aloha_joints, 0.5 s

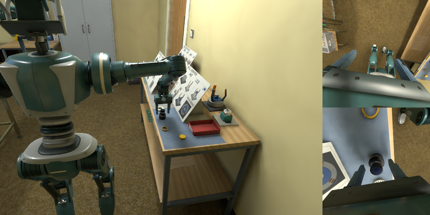R joints 43 102 -79 106 -91 54 2, 264 -536 48, 0 0 -100, -5 100 0, 67. L joints 138 40 -108 104 -52 97 -120, 382 167 420, 0 0 -100, 0 -100 0, 110. Torso joints 424. Base. Camera -766 -310 684, 85 -18 -50, -19 -98 3
[2.415, 0.704, -1.879, 1.811, -0.904, 1.687, -2.095, 1.00, 0.748, 1.779, -1.378, 1.843, -1.584, 0.937, 0.037, 0.61, 0.424, 0.000, 0.000, 0.000]

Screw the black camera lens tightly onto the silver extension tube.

[2.415, 0.704, -1.879, 1.811, -0.904, 1.687, -2.095, 1.00, 0.724, 1.739, -1.403, 1.810, -1.608, 0.889, 0.047, 0.61, 0.424, 0.000, 0.000, 0.000]
